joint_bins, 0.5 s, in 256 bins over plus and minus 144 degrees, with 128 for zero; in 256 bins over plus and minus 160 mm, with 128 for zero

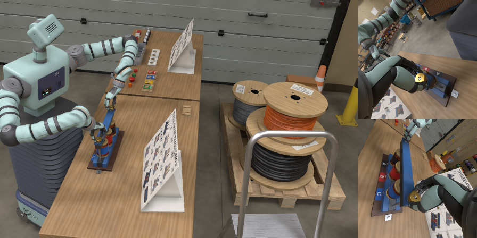R joints 73 58 -44 94 -105 88 124, 534 -148 999, 0 -1 -100, 23 97 -1, 23, tips 10 22 104, 20 57 106, 5 57 105. L joints 98 71 -80 117 136 -59 -17, 420 96 1000, 0 1 -100, 3 100 1, 22, tips 15 -22 104, 20 -57 106, 5 -57 105. Torso joints 215. Base. Camera 1469 -1170 2085, -37 73 -58, 87 49 6

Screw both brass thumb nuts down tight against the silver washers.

126 131 128 138 112 124 162 25 130 128 128 128 128 128 128 128 128 126 121 132 118 144 107 108 23 127 128 128 128 128 127 128 128 128 128 128 128 128
